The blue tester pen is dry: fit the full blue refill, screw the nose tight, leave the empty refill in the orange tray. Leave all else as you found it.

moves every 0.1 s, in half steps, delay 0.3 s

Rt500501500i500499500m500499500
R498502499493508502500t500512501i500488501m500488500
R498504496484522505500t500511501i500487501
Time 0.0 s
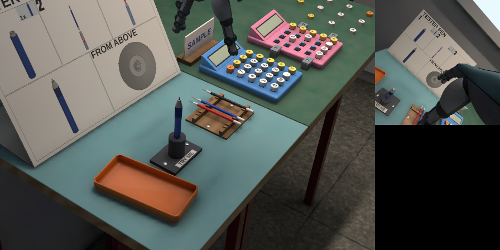C539 R516628469500600499420500560096t515488623i521606624m504606625e611556403

R496506495474536505500t500514501i500487501m500488500
R493506492467544507500t500513500i500488500m500488500
R492506491466550509500t500513500i500489500m500488500
R496508489467552507500t500512500i500490500m500488500
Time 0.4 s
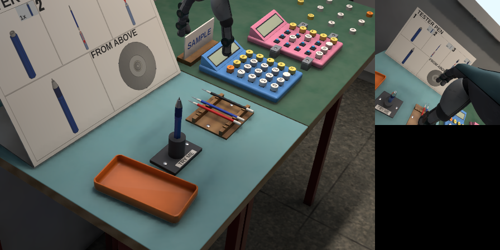C539 R516628468497600491427504568081t515498624i521594625m504596625e611556404

R496508489467552507500t500512500i500489500m500488500
R496508489468552506500t500510500i500488500m500488500
R494508488469554504500t500509500i500488500m500488500
R495508486469554504500t500508500i500494500m500495500
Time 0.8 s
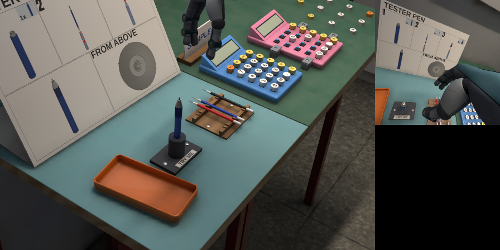C539 R514630465484594470456520588053t515513624i521581626m504582625e608556405

R495508486470556503500t500503500i500496500m500495500
R495510486472556501500t500503500
R496510485473556499500t500503499i500496499m500497499
R495508484474556498500t501511498i500492498m500496499
